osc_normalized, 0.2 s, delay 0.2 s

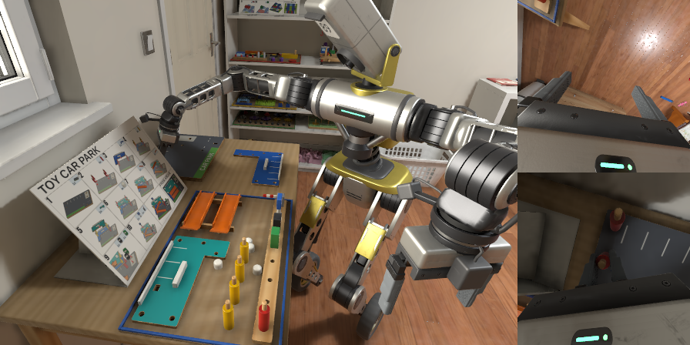R 408 -584 69, 34 -17 -92, -43 -90 0, 21. L 531 347 241, 0 0 -100, -75 66 0, 110. Base. Camera 901 355 613, -64 -57 -51, -67 74 2

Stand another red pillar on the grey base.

[0.000, 0.000, -0.024, 0.000, 0.000, 0.000, 1.00, 0.000, 0.000, 0.000, 0.000, 0.000, 0.000, -1.00, 0.000, 0.000, 0.000]
